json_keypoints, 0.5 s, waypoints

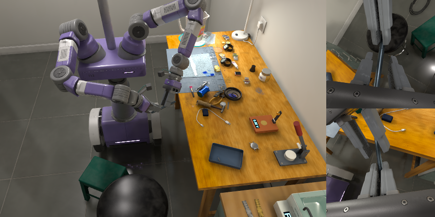R 448 224 134, -19 68 -71, 90 41 16, 10. L 422 270 131, 63 -42 -66, -78 -35 -52, 32. Camera 1274 181 1057, -66 6 -75, 11 99 -2
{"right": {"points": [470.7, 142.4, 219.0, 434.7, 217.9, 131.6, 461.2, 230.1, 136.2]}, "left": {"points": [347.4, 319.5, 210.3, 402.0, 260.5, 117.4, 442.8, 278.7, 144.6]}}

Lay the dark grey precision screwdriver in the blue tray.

{"right": {"points": [470.5, 142.4, 218.8, 424.6, 213.3, 129.7, 470.9, 234.6, 137.8]}, "left": {"points": [347.2, 319.6, 210.5, 414.3, 266.3, 125.9, 430.2, 273.4, 136.4]}}
